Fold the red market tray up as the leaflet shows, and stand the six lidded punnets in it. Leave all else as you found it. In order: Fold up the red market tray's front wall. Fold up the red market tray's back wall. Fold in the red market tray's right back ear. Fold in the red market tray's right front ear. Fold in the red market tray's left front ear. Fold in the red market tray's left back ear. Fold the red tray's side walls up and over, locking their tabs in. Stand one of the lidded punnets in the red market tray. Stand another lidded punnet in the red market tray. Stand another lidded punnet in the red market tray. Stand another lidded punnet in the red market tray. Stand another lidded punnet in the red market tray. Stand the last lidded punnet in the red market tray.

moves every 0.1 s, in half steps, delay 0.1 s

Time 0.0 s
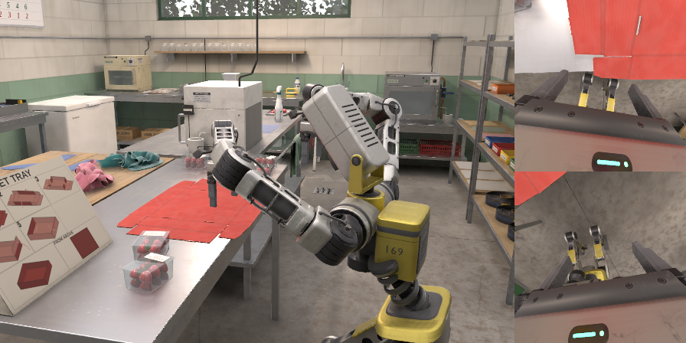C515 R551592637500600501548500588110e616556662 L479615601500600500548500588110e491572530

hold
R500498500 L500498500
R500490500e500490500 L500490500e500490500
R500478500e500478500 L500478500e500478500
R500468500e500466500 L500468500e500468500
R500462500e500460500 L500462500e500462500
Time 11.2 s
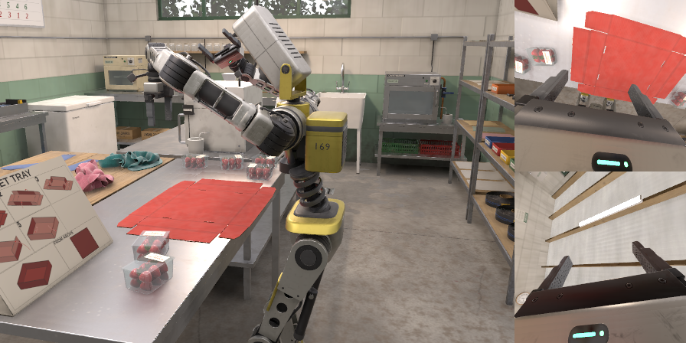C515 R456495709436440452576441473110e553561751 L427560633500600500526500597110e454516567

R390580439428452420500e413526503
R399592402441450416500
R415606375455450412500
R435620360466454408500
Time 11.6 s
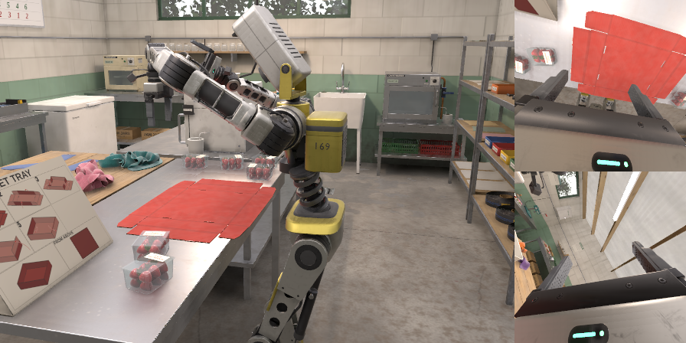C515 R436512694424458451534409525110e539565751 L427560633500600500526500597110e454517567

R453634359480462406500e417484484
R467648371497470408500e422472481
R481654398509480412500e430462478
R494658428520488414500e440458476 Le500492498
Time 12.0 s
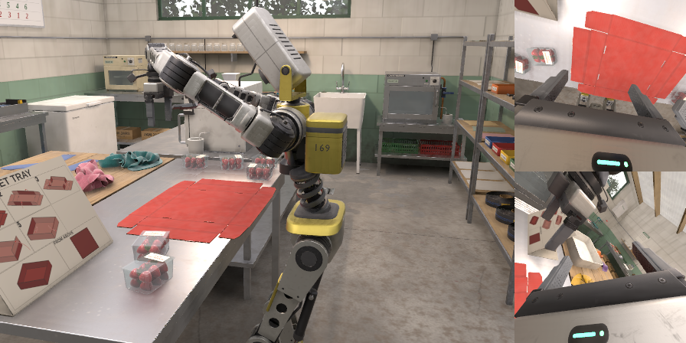C515 R427542665426506433461415536110e521561748 L427560633500600500526500597110e454517567

R502658461531496421500e446458474
R509650491536502428500e452462473
R514634514539508434500e457458472
R521616533542510439500e464458473
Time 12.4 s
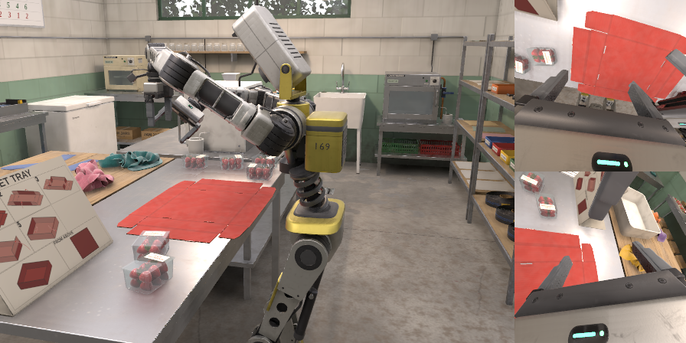C515 R428578659448564443416449518110e507550741 L427560633500600500526500597110e454516567

R525598547541510446500e470460474
R528580554539512452500e474464475
R531564558538514458500e478468477
R530548556535512463500e483466478
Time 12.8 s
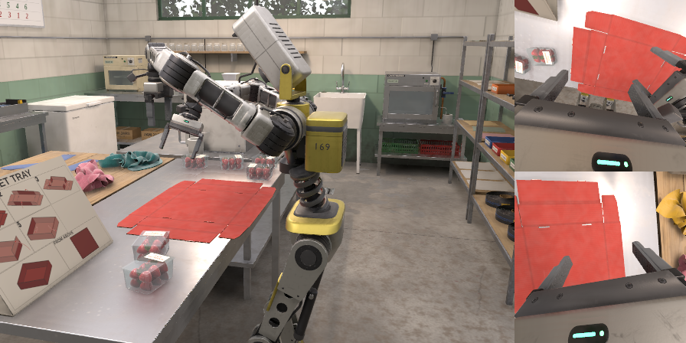C515 R433595668471589466405475515110e502544737 L427560633500600500526500597110e454516567

R528534554532512467500e485470480
R526522551528512474500e487476482
R523514545523510478500e492480485
R520508538519508481500e492482487
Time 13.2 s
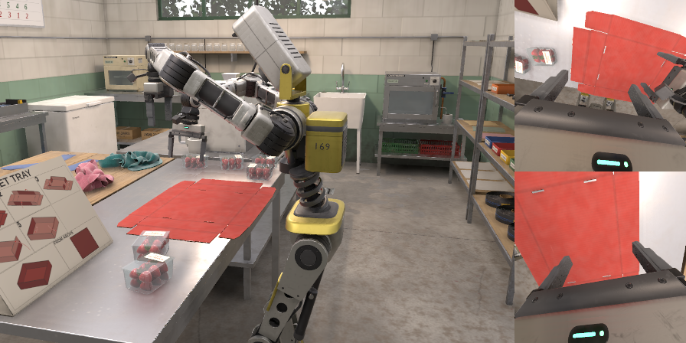C515 R439601680490599489402493521110e499538733 L427560633500600500526500597110e454516567

R514504528516506486500e492486489
R511504519511504490500e495490491
R506502511505504495500
R503500506
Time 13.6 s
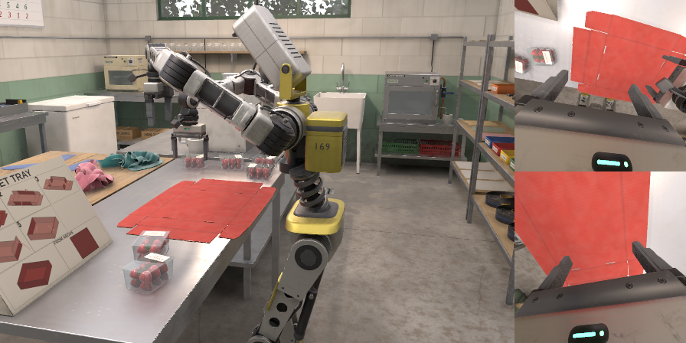C515 R442603685500600499403500524110e498535730 L427560633500600500526500597110e454516567

R500500502502500500500
R500500500
hold
R500504498 L504504501500498500500
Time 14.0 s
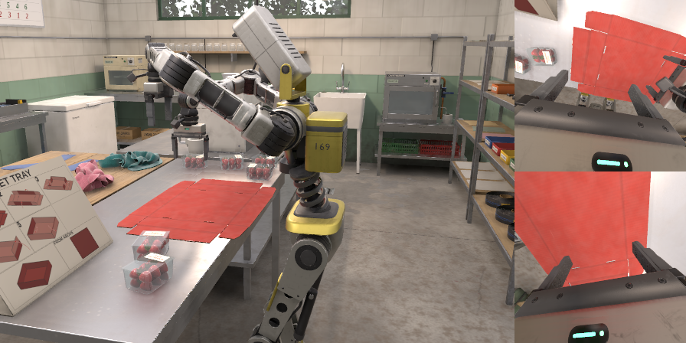C515 R443602686500600500403500525110e498535730 L427560633500600500526500597110e454516567

R495528493 L533532507500478502500
R488556484500500500495 L569566514501454504497
R483570480 L585582518503444504500
R485572480e471530482 L590584519505442503500
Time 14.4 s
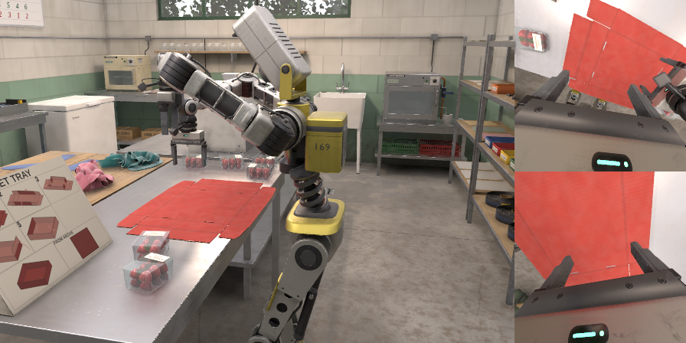C515 R441610683500600500403500525105e495538729 L436569635498600500504500600107e455516565

R485572480e471528478 L590584519505440503500
R483572478498500500496 L590584519505440503497
R483574480 L590584519505440503500e517478544
R485572480 L590584519505442503500e521474560
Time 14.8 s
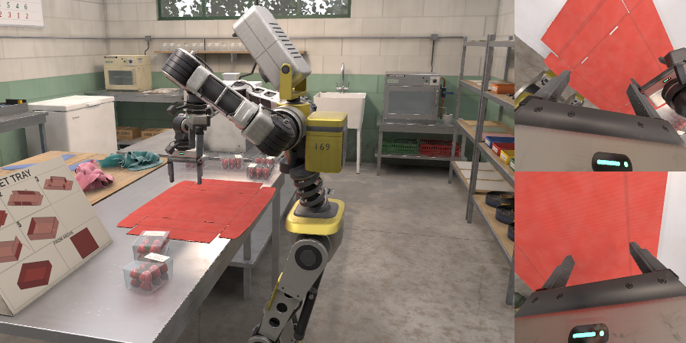C515 R437628679501600500403501525101e487547723 L458590640494600502457496590104e457512571

R488562484 L590584519507442503500
R490552489500500502500 L590584519507440503500
R495542495 L589584517507440503500
R500530498 L585580518508444503497
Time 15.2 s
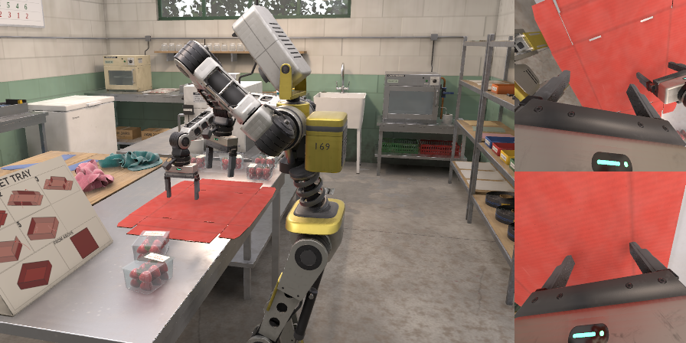C515 R435639676500600500403500525101e484553720 L475606643490600502427492567104e462509584

R502516500 L556552512506462501500e522510566
L521518503e473534510
L500500500e444550480
Le442558476
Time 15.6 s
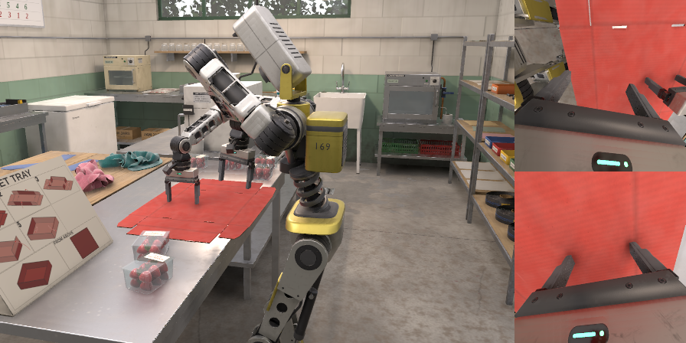C515 R435642676500600500403500525101e483556719 L485615645489599503414489550101e465511598

Le446562480
Le453566483
L500500500e457570484
Le461574485
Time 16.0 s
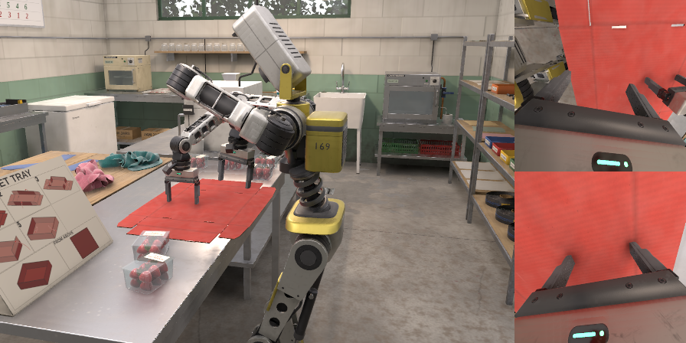C515 R435642676500600500403500525101e483555719 L485615645489599503414489550101e454524593

Le466578487
Le472582490
Le478580491
R500502500 L502504502500496500500e485576496
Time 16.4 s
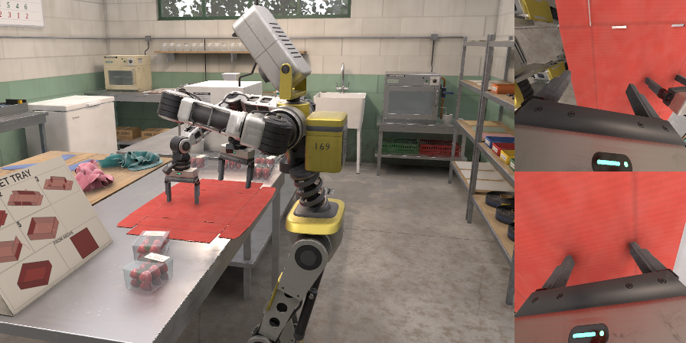C515 R435642676500600500403500525101e483555719 L485615645489599503414489550101e446541590

R500510500 L531532508502480502500e500570530
R500518500 L561566513507460503500
R500524500 L561582513507462503500
R500530502 L540580508504476501500
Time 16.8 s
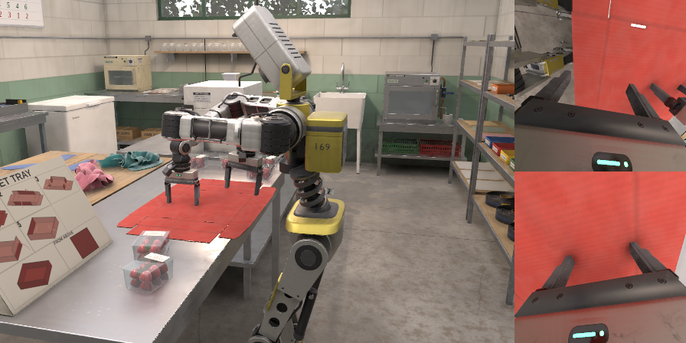C515 R435644676500600500403500525101e483557719 L494626647486599504406486530101e447559599

R502534502 L517574504502488500500
R504536501 L502568502
L496546501
R506536501 L496522501
